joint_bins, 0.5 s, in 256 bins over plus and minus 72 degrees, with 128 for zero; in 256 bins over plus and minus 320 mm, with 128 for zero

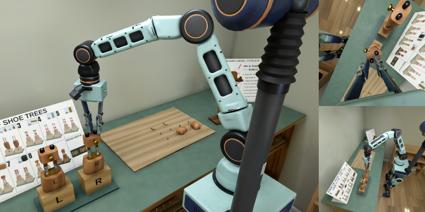R joints -9 28 32 88 -15 68 -91, 465 278 289, -1 0 -100, 71 71 0, 21. Torso joints 438. Base. Camera -309 594 811, 69 -55 -47, -61 -79 3

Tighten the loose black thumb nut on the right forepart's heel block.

128 128 128 128 128 128 125 22 128 128 128 128
